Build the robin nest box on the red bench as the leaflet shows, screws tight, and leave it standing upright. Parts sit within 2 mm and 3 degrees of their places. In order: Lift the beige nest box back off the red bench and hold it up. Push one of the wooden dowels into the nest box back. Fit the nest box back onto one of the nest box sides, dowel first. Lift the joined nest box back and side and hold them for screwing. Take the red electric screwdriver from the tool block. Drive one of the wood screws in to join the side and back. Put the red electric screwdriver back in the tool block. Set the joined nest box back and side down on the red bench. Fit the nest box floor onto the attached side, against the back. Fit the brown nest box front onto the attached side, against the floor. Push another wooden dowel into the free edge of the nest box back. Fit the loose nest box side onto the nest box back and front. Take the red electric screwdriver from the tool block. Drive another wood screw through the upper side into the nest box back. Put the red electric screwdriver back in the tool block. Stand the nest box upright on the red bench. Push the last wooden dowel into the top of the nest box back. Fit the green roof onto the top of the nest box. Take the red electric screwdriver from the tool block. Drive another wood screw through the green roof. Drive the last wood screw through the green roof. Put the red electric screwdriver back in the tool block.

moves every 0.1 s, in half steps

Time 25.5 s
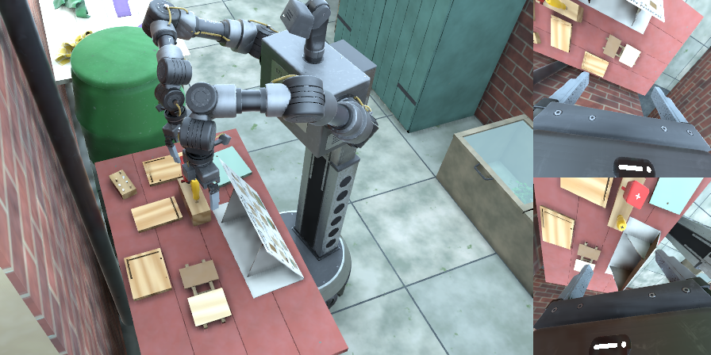C549 R440810539520598492555496583110e418729607 L462768463500600500556500417110e524702482

R445586452512586489500
R443592457513586492500
R440596465513588494500
R440596471515588494500
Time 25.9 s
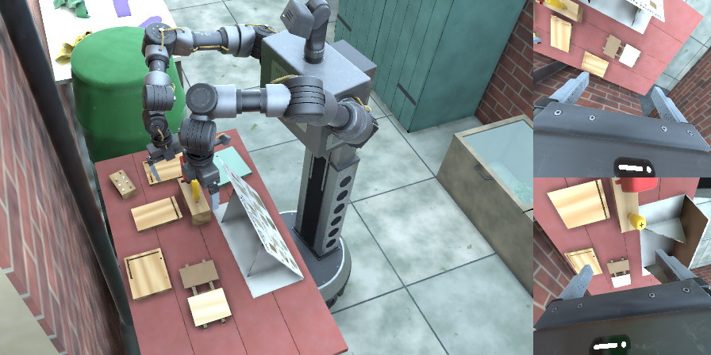C549 R428829531520597489592485536110e416745599 L462768463500600500556500417110e524702482

R441598482516588497500
R442602491517588499500
R442604497516586501500
R442604504516586503500
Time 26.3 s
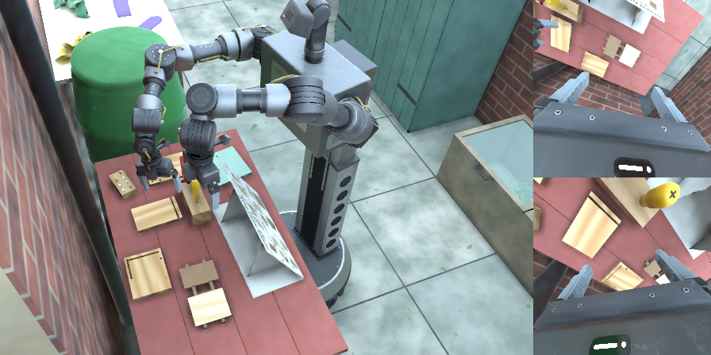C549 R416849529515598490595483475110e416761594 L462768463500600500556500417110e524702482

R443606512515588505500
R442606521516588508500
R444604528516586510500
R447602533515582511500
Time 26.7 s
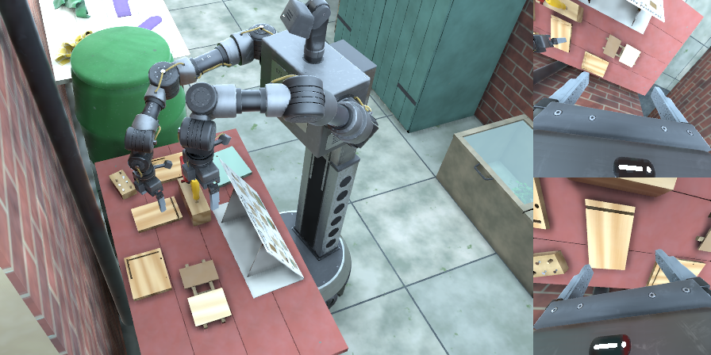C549 R405870533506600495564493424110e418777590 L462768463500600500556500417110e524702482

R459582528513566511500
R472556520508546509500
R486530510504524506500
hold
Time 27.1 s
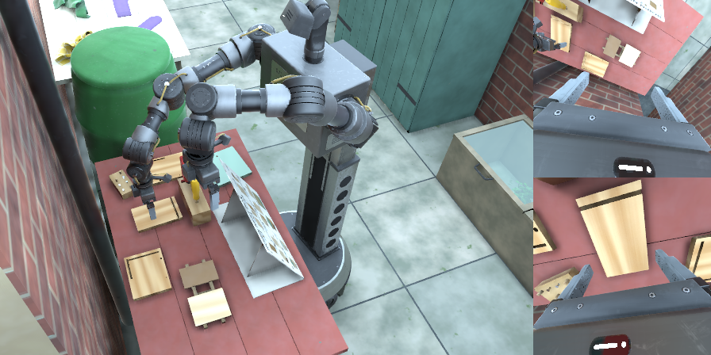C549 R399881536500600500541500409110e422786587 L462768463500600500556500417110e524702482

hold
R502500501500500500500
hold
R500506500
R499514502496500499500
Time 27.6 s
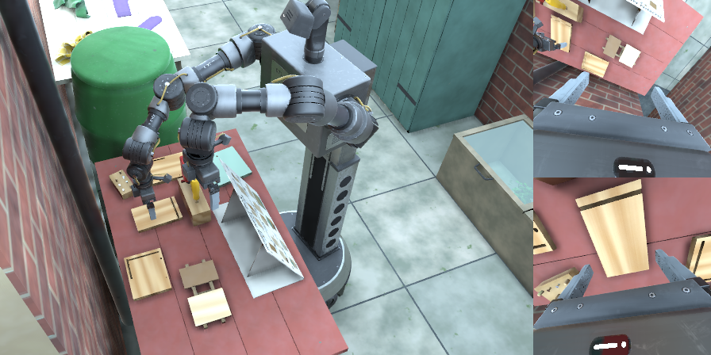C549 R400881536500600500541500409110e422787587 L462768463500600500556500417110e524702482

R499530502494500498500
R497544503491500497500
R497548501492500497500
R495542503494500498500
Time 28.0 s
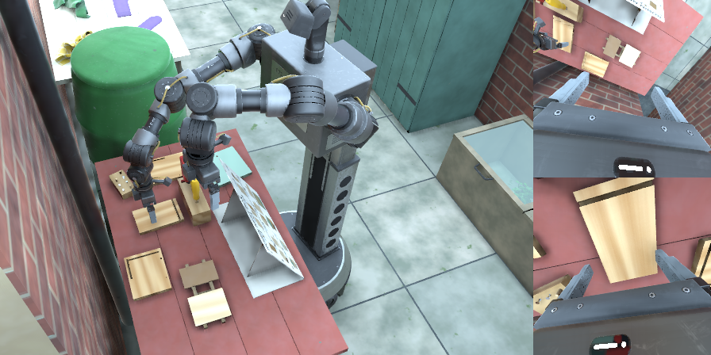C549 R399889537502600495541495409110e422792589 L462768463500600500556500417110e524702482

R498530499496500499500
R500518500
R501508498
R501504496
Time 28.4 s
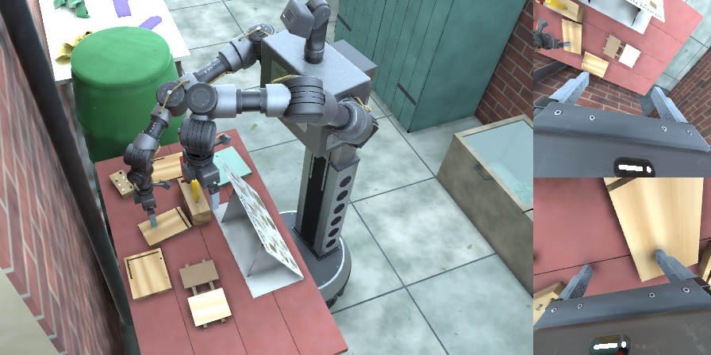C549 R399893537503600494541493409110e424795588 L462768463500600500556500417110e524702482

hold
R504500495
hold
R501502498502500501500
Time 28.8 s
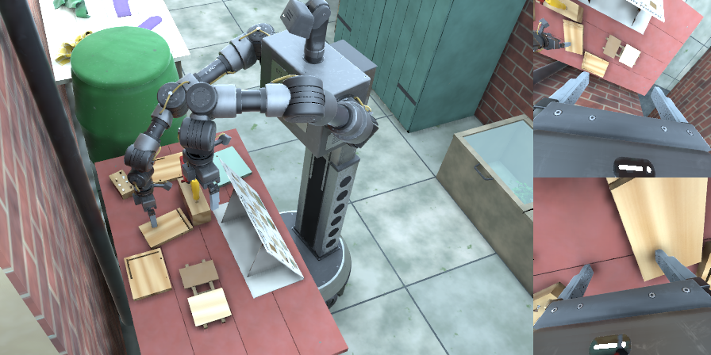C549 R399893536503600494541493409110e425795587 L462768463500600500556500417110e524702482

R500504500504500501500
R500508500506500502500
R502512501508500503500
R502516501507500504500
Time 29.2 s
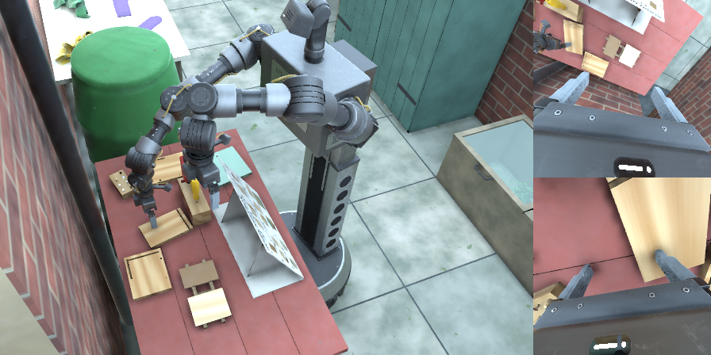C549 R399894536502600497541496409110e428796583 L463768463500600500556500417110e524701482

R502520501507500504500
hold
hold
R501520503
